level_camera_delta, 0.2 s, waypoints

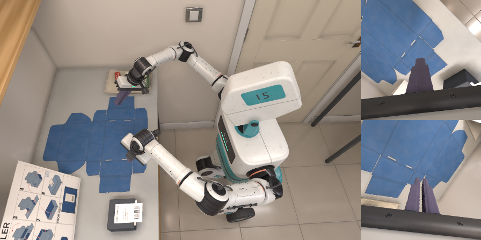R -292 988 697, -55 82 -14, -71 -55 -43, 6. L -206 1015 414, -34 94 10, 73 33 -60, 0. Base. Camera 2005, 1 86 52, 100 -1 0

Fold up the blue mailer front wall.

R475512524496509503495 L463506490505484508500 B500500500
